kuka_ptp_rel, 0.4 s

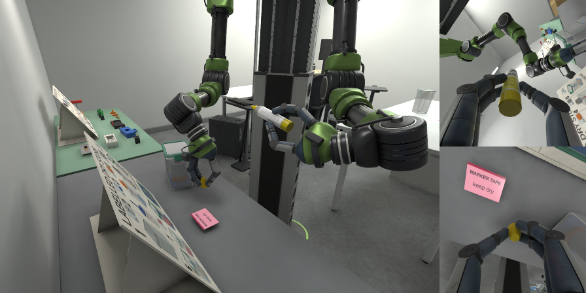R joints -14 5 86 41 -82 99, 487 -45 76, 1 2 -100, 3 -100 -2, 9, tips 0 -13 144, 12 13 146, -12 14 145. L joints 21 15 75 -109 106 43, 484 162 305, -37 -90 22, 53 -39 -75, 16, tips 0 16 144, 12 -17 146, -12 -16 146. Torso joints 759. Base. Camera 989 316 457, -79 -48 -39, -51 86 -1

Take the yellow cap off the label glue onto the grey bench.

R: PTP_REL {A1 -0.12, A2 0.19, A3 -0.44, A4 -0.24, A5 0.19, A6 0.34}
R: GRIP(0.0)
L: GRIP(1.0)
L: SET_thumb({thumb_x 0.0, thumb_y 1.9, thumb_z 1.0})
L: SET_index({index_x 0.0, index_y 0.1, index_z -1.1})
